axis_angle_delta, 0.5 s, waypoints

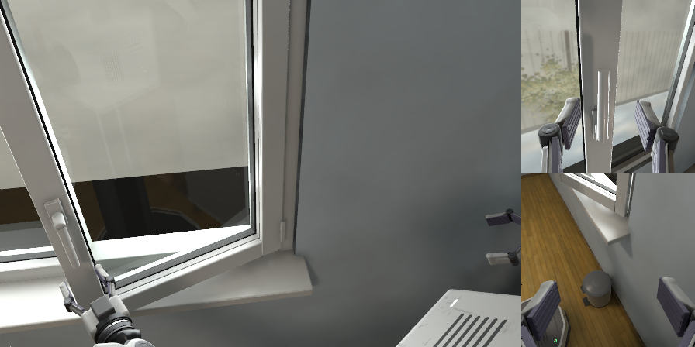R 521 -346 1314, 39 76 -52, 90 -44 3, 96. L 528 484 1321, 87 50 0, -50 87 0, 58. Camera -91 220 2099, 75 -10 -66, -14 -99 -1

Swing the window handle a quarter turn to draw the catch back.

right position: 0.0 0.0 0.0
left position: 3.9 1.7 -0.2
